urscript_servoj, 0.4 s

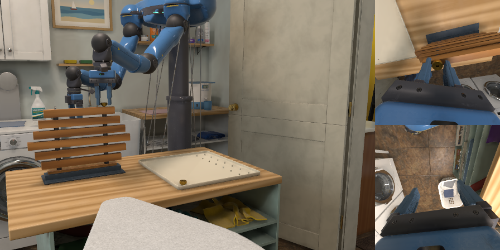R joints -22 28 77 0 -106 26, 561 -18 1006, 0 0 -100, 7 100 0, 94. L joints 22 50 60 0 -110 -148, 648 442 1123, 0 0 -100, 81 -59 0, 32. Torso joints 818. Base. Camera 1295 1641 1245, -66 -73 -16, -74 67 0
servoj([-0.3882, 0.4938, 1.3463, 0.0014, -1.8424, 0.4588]) # right
rq_move(0) # right
servoj([0.3786, 0.8641, 1.0483, -0.0005, -1.9139, -2.5773]) # left
rq_move(169) # left
set_torso([0.818])
set_base([0.000, 0.000, 0.0000])

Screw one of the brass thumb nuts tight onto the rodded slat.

servoj([0.3769, 0.8610, 1.0553, -0.0043, -1.9148, -1.6802]) # left
set_base([0.000, 0.000, -0.0001])
